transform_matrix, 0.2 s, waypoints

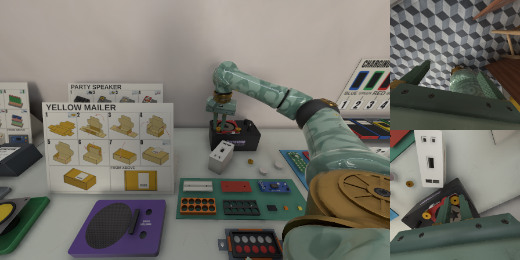R 484 -489 940, 1 1 -100, 89 46 1, 20. L 380 327 640, 0 -1 -100, 17 -99 1, 110. Base. Head -44 34. Camera 185 -61 1269, 60 -58 -56, -69 -72 0
right matrix: -0.457 0.889 0.010 0.484 0.889 0.457 0.007 -0.489 0.002 0.012 -1.000 0.940; gripper: 0.020
left matrix: 0.985 0.171 -0.001 0.380 0.171 -0.985 -0.005 0.327 -0.002 0.005 -1.000 0.640; gripper: 0.110
base: 0.000 0.000 0.000
head: -0.766 0.593

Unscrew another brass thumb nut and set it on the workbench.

right matrix: -0.993 0.116 0.007 0.484 0.116 0.993 0.003 -0.489 -0.007 0.004 -1.000 0.942; gripper: 0.014
left matrix: 0.985 0.171 -0.001 0.381 0.171 -0.985 -0.005 0.326 -0.002 0.005 -1.000 0.641
base: 0.000 0.000 0.001
head: -0.755 0.597
